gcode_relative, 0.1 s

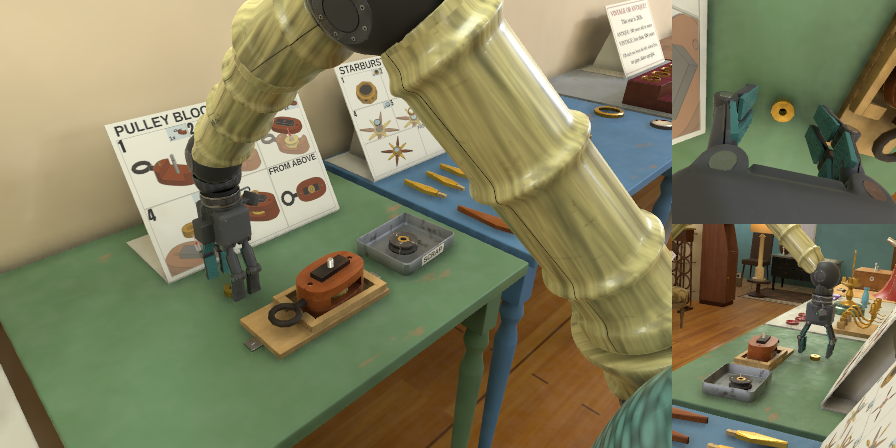R 725 -334 34, -1 0 -100, -91 41 1, 74. Camera 255 269 569, 35 -79 -50, -92 -40 -1

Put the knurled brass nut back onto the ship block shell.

G91 G1 X0.4 Y0.3 Z-4.2 A0.0 B0.0 C0.0 S46.2
